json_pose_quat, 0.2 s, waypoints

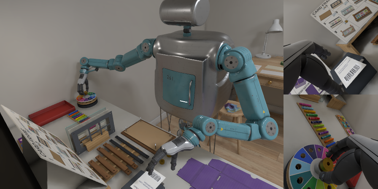R 320 -694 914, 0 0 -100, 90 44 0, 39, tips 15 20 124, 24 74 125, 7 74 126. L 496 198 948, 46 -12 -88, -85 23 -48, 96, tips 15 12 123, 21 -106 124, 4 -106 125. Base. Camera 849 511 1496, -60 -66 -46, -71 70 -8
{"right": {"position": [0.320, -0.694, 0.914], "rotation": [0.001, 0.528, 0.849, -0.001], "gripper": 0.039, "thumb": [0.015, 0.020, 0.124], "index": [0.024, 0.074, 0.125], "middle": [0.007, 0.074, 0.126]}, "left": {"position": [0.496, 0.198, 0.948], "rotation": [0.151, -0.591, 0.768, -0.194], "gripper": 0.096, "thumb": [0.015, 0.012, 0.123], "index": [0.021, -0.106, 0.124], "middle": [0.004, -0.106, 0.125]}, "base": [0.000, 0.000, 0.000]}

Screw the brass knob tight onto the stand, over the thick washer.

{"right": {"position": [0.317, -0.692, 0.913], "rotation": [0.001, 0.543, 0.840, -0.001], "gripper": 0.031, "thumb": [0.015, 0.024, 0.124], "index": [0.024, 0.070, 0.125], "middle": [0.007, 0.069, 0.125]}}
